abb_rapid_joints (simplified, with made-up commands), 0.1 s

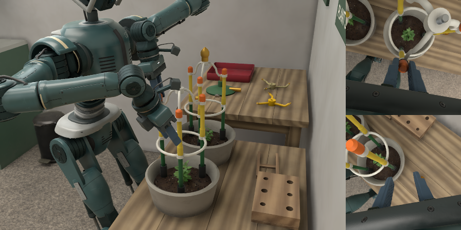R joints 96 65 -90 106 -74 68 -27, 478 -231 341, 20 44 -87, 91 -42 0, 40. L joints 119 3 -97 106 -73 82 113, 335 -61 375, 19 4 -98, 22 -98 0, 19. Torso joints 409. Base. Camera 904 -907 776, -48 77 -42, 86 51 -4
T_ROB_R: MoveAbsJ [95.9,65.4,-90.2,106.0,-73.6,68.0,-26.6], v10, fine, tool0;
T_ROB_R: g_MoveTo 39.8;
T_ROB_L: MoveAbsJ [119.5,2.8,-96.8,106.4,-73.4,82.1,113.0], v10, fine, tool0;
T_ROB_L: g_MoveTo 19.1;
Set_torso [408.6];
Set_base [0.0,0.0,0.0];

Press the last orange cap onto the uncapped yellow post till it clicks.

T_ROB_R: MoveAbsJ [95.9,65.3,-90.3,105.7,-73.5,68.0,-26.7], v20, fine, tool0;
T_ROB_L: MoveAbsJ [118.3,2.5,-98.1,106.8,-74.8,80.9,113.7], v60, fine, tool0;
T_ROB_L: g_MoveTo 0.5;
Set_base [0.0,-0.2,0.0];
